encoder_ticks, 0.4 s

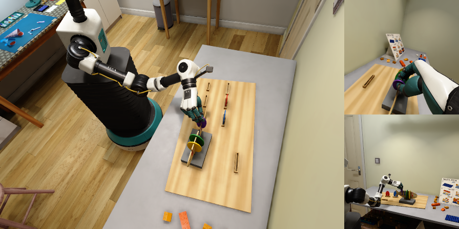R joints 60 8 65 -54 -92 93, 643 -460 177, 39 -42 -82, -30 -90 32, 0, tips 15 38 124, 24 52 124, 6 51 125, -10 43 56, -22 41 51. Torso joints 219. Base. Camera 641 -863 864, -15 52 -84, 99 7 -14
2736,2142,2788,1429,1000,3110,0,15,38,124,24,52,124,6,51,125,-10,43,56,-22,41,51,219,0,0,2048

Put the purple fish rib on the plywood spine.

2734,2144,2786,1434,999,3121,0,16,55,117,21,46,122,5,42,120,-10,43,55,-21,40,51,219,0,0,2048
